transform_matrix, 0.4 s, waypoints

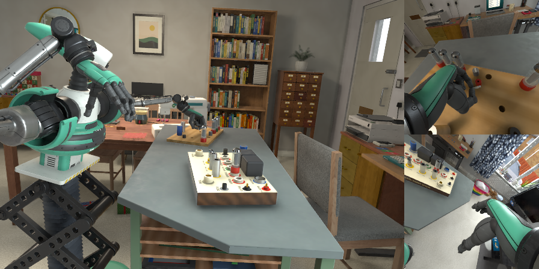R 343 -327 287, 1 0 -100, 100 0 1, 96, tips 15 -12 123, 21 106 124, 4 106 125, -13 107 122, -28 104 102. L 435 614 42, 24 -38 -89, -85 -53 0, 0, tips 18 -37 106, 19 -53 108, 6 -44 67, -10 -42 60, -22 -40 55. Base. Camera 684 -1038 433, -13 96 -24, 99 15 5
right matrix: -0.001 1.000 0.007 0.343 1.000 0.001 -0.002 -0.327 -0.002 0.007 -1.000 0.287; gripper: 0.096; thumb: 0.015 -0.012 0.123; index: 0.021 0.106 0.124; middle: 0.004 0.106 0.125; ring: -0.013 0.107 0.122; little: -0.028 0.104 0.102
left matrix: 0.476 -0.846 0.239 0.435 -0.758 -0.533 -0.377 0.614 0.446 -0.001 -0.895 0.042; gripper: 0.000; thumb: 0.018 -0.037 0.106; index: 0.019 -0.053 0.108; middle: 0.006 -0.044 0.067; ring: -0.010 -0.042 0.060; little: -0.022 -0.040 0.055
base: 0.000 0.000 0.000

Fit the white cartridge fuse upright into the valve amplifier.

right matrix: -0.001 1.000 0.007 0.343 1.000 0.001 -0.002 -0.328 -0.002 0.007 -1.000 0.287
left matrix: 0.480 -0.861 0.167 0.432 -0.826 -0.508 -0.243 0.613 0.294 -0.022 -0.956 0.067; thumb: 0.018 -0.038 0.105; index: 0.020 -0.050 0.106
